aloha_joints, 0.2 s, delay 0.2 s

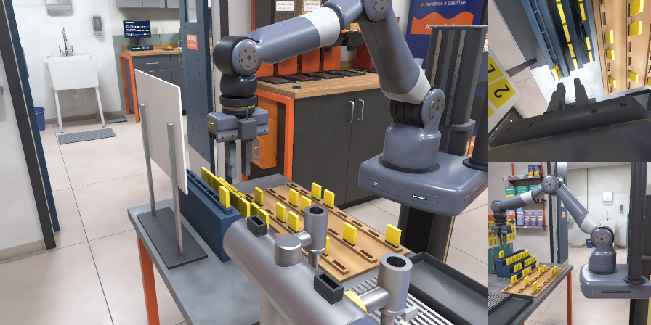R joints 11 49 53 0 78 -86, 628 -108 996, 0 -1 -100, -97 26 0, 20. Torso joints 501. Base. Camera 1112 414 1281, -65 -68 -35, -72 69 -1
[0.186, 0.851, 0.931, -0.007, 1.358, -1.495, 0.18, 0.501, 0.000, 0.000, 0.000]

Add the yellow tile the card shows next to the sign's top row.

[0.083, 0.685, 1.306, -0.007, 1.151, -1.391, 0.18, 0.501, 0.000, 0.000, 0.000]
